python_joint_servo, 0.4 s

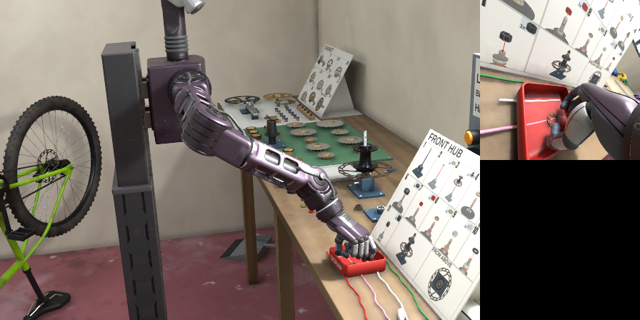R joints 96 93 -128 97 42 -39 75, 383 -535 20, 0 0 -100, 77 -64 0, 17, tips 14 19 91, 14 60 92, 6 37 61, -9 35 53, -18 33 49. Torso joints 663. Base. Camera -22 -1746 673, 12 94 -30, 99 -15 -6
arm.servo_j([1.674, 1.626, -2.232, 1.691, 0.737, -0.672, 1.305])
arm.gripper.move(0.017)
arm.move_thumb(0.014, 0.019, 0.091)
arm.move_index(0.014, 0.060, 0.092)
arm.move_middle(0.006, 0.037, 0.061)
arm.move_ring(-0.009, 0.035, 0.053)
arm.move_little(-0.018, 0.033, 0.049)
torso.move(0.663)
base.move(0.000, 0.000, 0.000)

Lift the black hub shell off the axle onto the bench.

arm.servo_j([1.711, 1.696, -2.120, 1.752, 0.835, -0.785, 1.148])
arm.gripper.move(0.018)
arm.move_middle(0.006, 0.037, 0.062)
arm.move_ring(-0.009, 0.034, 0.055)
arm.move_little(-0.018, 0.033, 0.050)
